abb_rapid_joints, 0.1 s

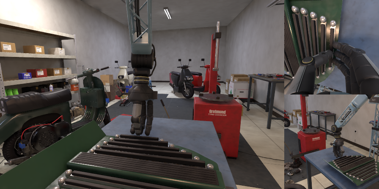R joints -17 92 -40 96 104 54 10, 624 -115 888, 4 22 -97, -12 -97 -23, 4, tips 0 -9 173, 30 12 178, 0 19 178, -30 12 178. Torso joints 919. Camera 524 501 1142, 14 -97 -18, -99 -13 -2
MoveAbsJ [-16.8,91.9,-40.5,96.3,104.1,53.9,9.7], vmax, fine, tool0;
g_MoveTo 3.9;
Set_thumb [0.0,-8.7,173.2];
Set_index [30.3,12.0,178.1];
Set_middle [0.0,18.5,177.7];
Set_ring [-30.3,11.6,178.0];
Set_torso [918.6];

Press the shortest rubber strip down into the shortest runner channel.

MoveAbsJ [-21.3,91.4,-42.1,98.1,103.6,49.4,13.4], vmax, fine, tool0;
g_MoveTo 3.7;
Set_thumb [0.0,-9.2,173.2];
Set_index [30.3,11.7,177.9];
Set_middle [0.0,18.4,177.8];
Set_ring [-30.3,12.6,178.0];
